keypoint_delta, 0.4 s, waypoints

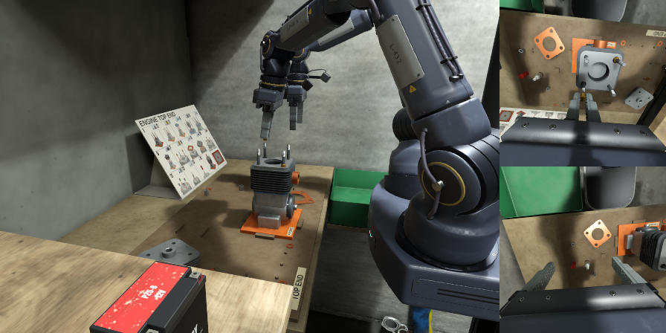R 150 191 1038, 0 100 0, -30 0 -95, 110. L 40 185 854, -14 99 4, -30 0 -96, 10. Base. Camera 1242, 0 31 95, 100 1 0

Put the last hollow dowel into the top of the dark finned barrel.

R500500500500500500500500500 L500510500503500509496500490 B500500500
